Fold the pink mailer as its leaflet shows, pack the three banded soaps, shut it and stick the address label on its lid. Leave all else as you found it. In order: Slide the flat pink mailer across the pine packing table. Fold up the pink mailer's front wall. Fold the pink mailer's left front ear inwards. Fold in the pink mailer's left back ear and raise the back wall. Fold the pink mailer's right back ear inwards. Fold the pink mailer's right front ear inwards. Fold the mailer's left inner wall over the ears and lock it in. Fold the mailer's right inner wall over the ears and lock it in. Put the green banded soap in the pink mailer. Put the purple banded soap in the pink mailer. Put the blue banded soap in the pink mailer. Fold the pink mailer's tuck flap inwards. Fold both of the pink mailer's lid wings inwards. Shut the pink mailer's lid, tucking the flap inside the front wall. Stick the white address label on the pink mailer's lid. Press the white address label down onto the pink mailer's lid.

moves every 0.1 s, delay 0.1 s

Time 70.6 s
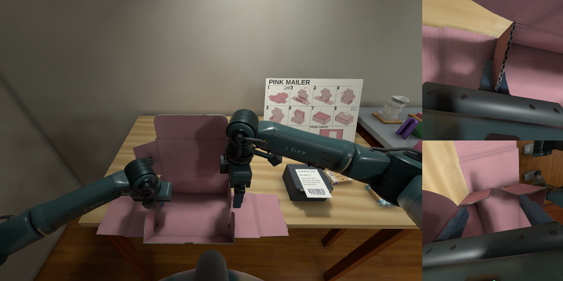C540 R518611330499600500500500400099e587565302 L456642335500598522600501497003e398586277 E500540

R499502501
R498509491503500500500
R497516478507501500504
R498519475509502500500
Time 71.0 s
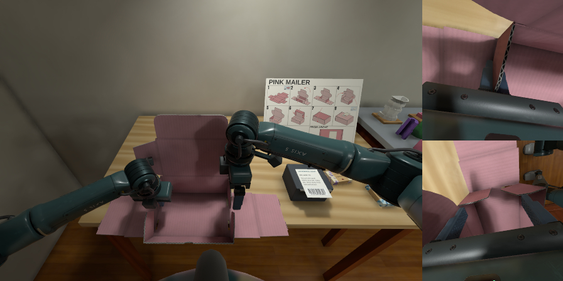C540 R518612328499600502500502400100e587566301 L456642335500598522600501497003e398586277 E500540

R498517480508502500505
R497514488505501500500
R498510494503500500500
R499507505
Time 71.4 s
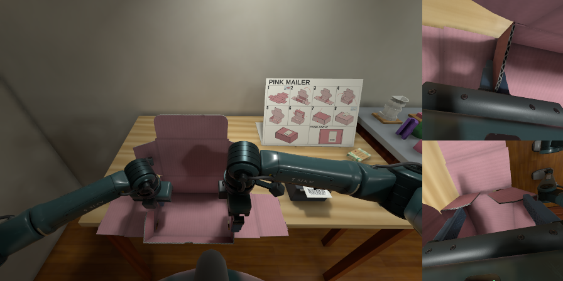C540 R517619319500599514498514401106e590571298 L456642335500598522600501497003e398586277 E500540

R500505514
R500506522498500499500
R501508526498500499500 L501513497
R501510526497501500500 L501511497
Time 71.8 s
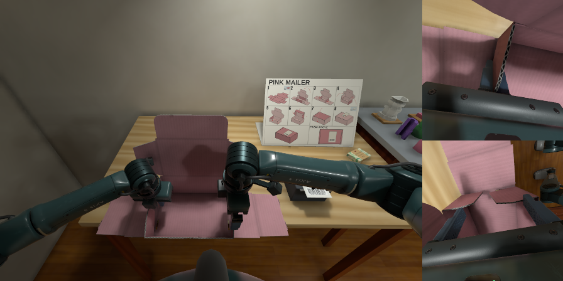C540 R517620325500599512498512401106e588569300 L456642335500598522600501497003e398586277 E500540

R500512522496501500497 L501509497497501499510
R500512515496500500500 L501507497
R499510508496500500500 L501504497497501499528
R500508505498500500500 L501502497
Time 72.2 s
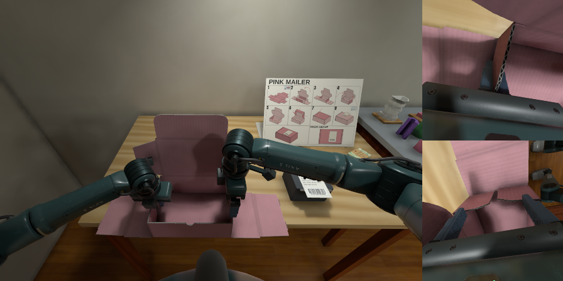C540 R517622331500600505498505400104e586569300 L456642335500598522600500497003e398586277 E500540

R500508504500500500495 L501500498
R501509501
R501509498499500500490
R501509497498500500500
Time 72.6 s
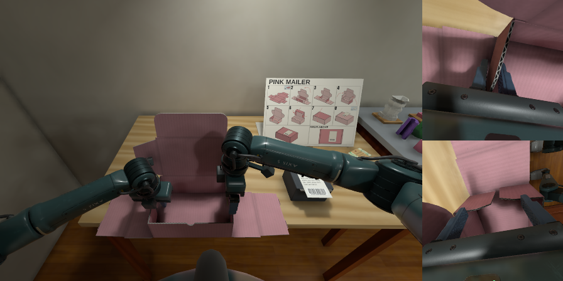C540 R517622332500600504498504400098e585569301 L456642334501598519600500496024e398586277 E500540

R501509498498500500483
R501510496497500500500
R501511495
R501510496499500500500
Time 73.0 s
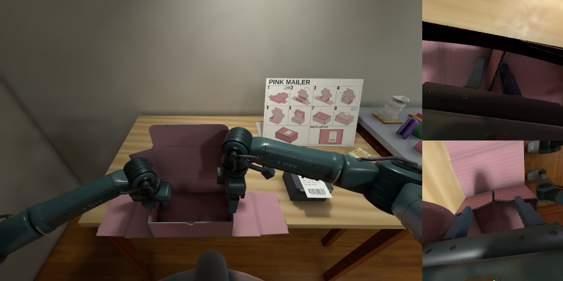C540 R517623330500600501498501400075e585570300 L457642334501598519600500496031e398586277 E500540

hold
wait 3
L500499500
L501499499
hold
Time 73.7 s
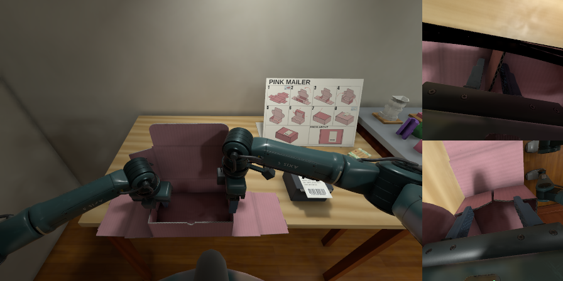C540 R517623330500600501498501400075e585570300 L457642334501598519600500496031e398586277 E500540

L500500500
hold
hold
R501510496498500499500 L500489500
R501509496498500499504 L500475500
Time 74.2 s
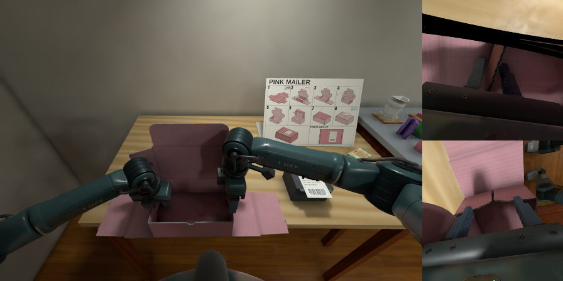C540 R517623330500600501498501400075e585570300 L457641334501598519600500496031e398585277 E500540

L499458500
R501509496498500500506 L496449499499499499470e494486507
L481456492495496494500
R501509496498500500500 L462475482489493488500
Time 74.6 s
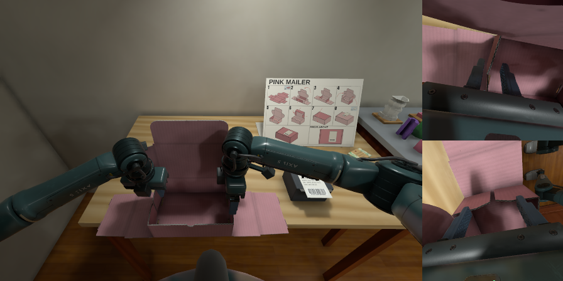C540 R517622330500600500498500400083e585569300 L455623333503598519600498497026e395581279 E500540

L449492476486491484500
R501509497 L446501475487490482500
L447511477489491483500
L449519479492492485500
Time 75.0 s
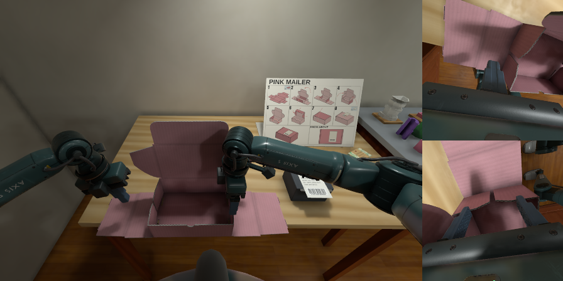C540 R517622330499600499498499400083e585569300 L432620322527596502595473514000e376569259 E500540

L451526480495493486500
L452530482496493487500
L458537484497494488500
L466542487498495490500
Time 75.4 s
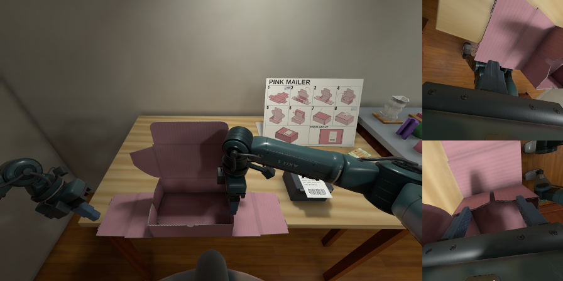C540 R517622330499600499498499400083e585569300 L414630315543590499588459525000e370562247 E500540

L481542491499497494500
L496537497
L504524500
hold
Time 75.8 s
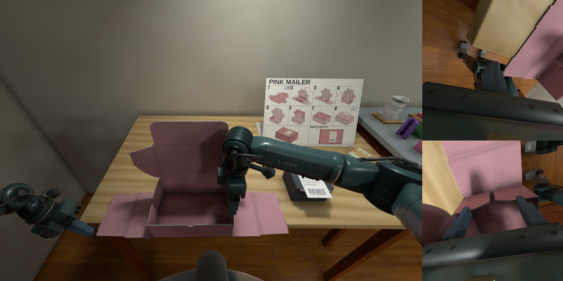C540 R517622330499600499498499400083e585569300 L408646312550587500583452528000e371566244 E500540

hold
L500500500
hold
L504500499
R501509498499500499503 L509500499
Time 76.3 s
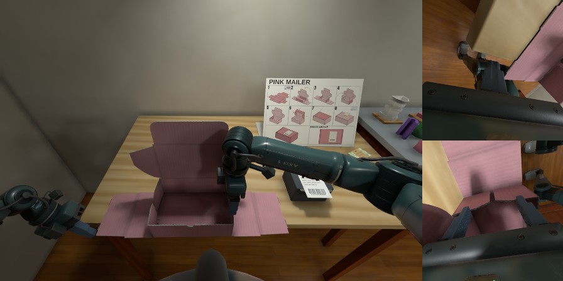C540 R517622330499600499498499400083e585569300 L408647312550587500583452528000e372568245 E500540

L511500499
R501509498 L510500500500500499500
R501509498500500500500 L508494500500501499500
L506487500
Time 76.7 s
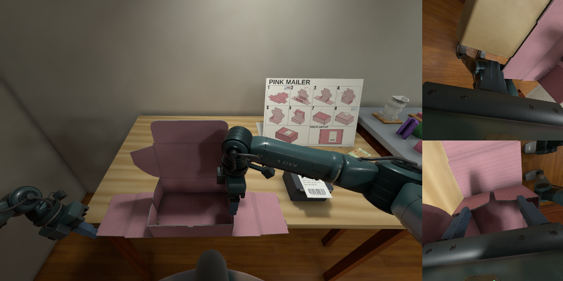C540 R517622330500600499498499400085e585569301 L412647311550587500583452528000e372568245 E500540

L504477501501502500500
L506471501502503500500
L509468500502504501500
L512468500502505503500
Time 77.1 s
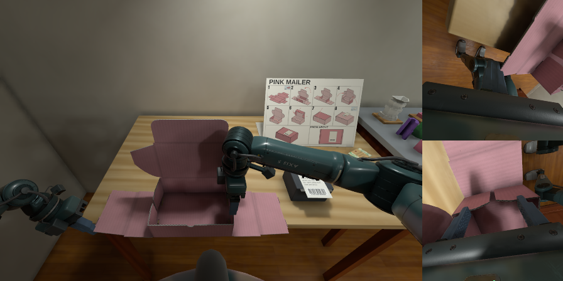C540 R517622330500600500498500400086e585569300 L414639311550587500584452525000e370563244 E500540

L515468500503506505500
L518469500504507506510
L519472500503507508507
L518475500503507510512
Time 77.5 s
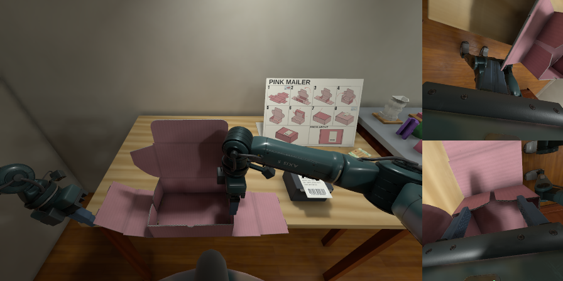C540 R517622330500600500498500400086e585569300 L419626311544590500589457516003e369557244 E500540

L519477500503507511500
L519479500502506512517
L520481502501505513500
L521483503501504513515
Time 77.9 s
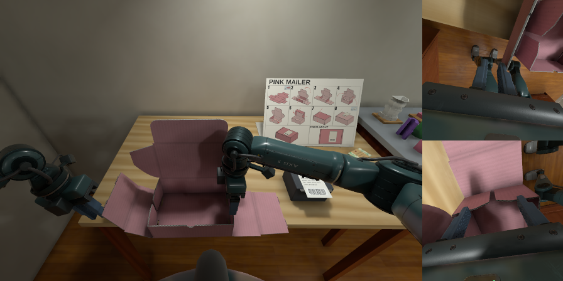C540 R517622330500600500499500400086e585569300 L427615311529596500596471505024e370559249 E500540

L522485505500503512500
L523488506500502512516
L525490508500501511500
L527491508500501510513e524508540
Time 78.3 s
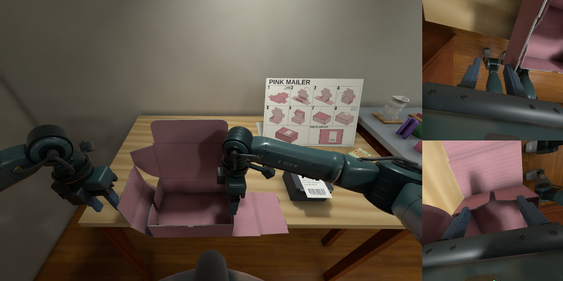C540 R517622330500600500498500400086e585569300 L436609313511599500599489501047e377568262 E500540

L525494507500500507500e519498534
L522498505500500504510e514494525
L517503502e510496516
L514506501500500500510e507498510
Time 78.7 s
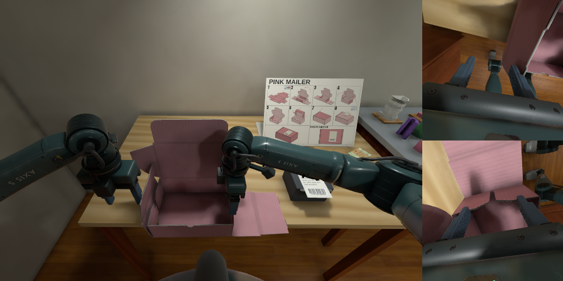C540 R517622330500600500498500400086e585569300 L446606315500600500600500500068e385569276 E500540

L514509500e508503508
L516511501500500500500
L518515500
L519518500
